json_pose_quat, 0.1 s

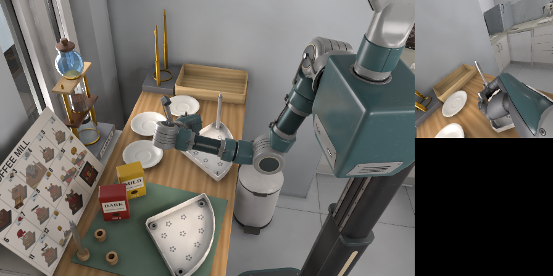R 388 -417 159, 13 -82 -55, -99 -16 1, 2, tips 15 36 123, 20 49 124, 5 56 125, -14 54 122, -27 51 109. Base. Camera 463 564 993, -12 -72 -69, -99 11 5
{"arm": {"position": [0.388, -0.417, 0.159], "rotation": [0.310, 0.672, -0.569, 0.358], "gripper": 0.002, "thumb": [0.015, 0.036, 0.123], "index": [0.020, 0.049, 0.124], "middle": [0.005, 0.056, 0.125], "ring": [-0.014, 0.054, 0.122], "little": [-0.027, 0.051, 0.109]}, "base": [0.000, 0.000, 0.000]}

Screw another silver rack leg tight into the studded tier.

{"arm": {"position": [0.389, -0.415, 0.155], "rotation": [0.310, 0.668, -0.573, 0.359], "gripper": 0.000, "thumb": [0.018, 0.070, 0.106], "index": [0.020, 0.033, 0.116], "middle": [0.005, 0.045, 0.119], "ring": [-0.011, 0.043, 0.117]}}
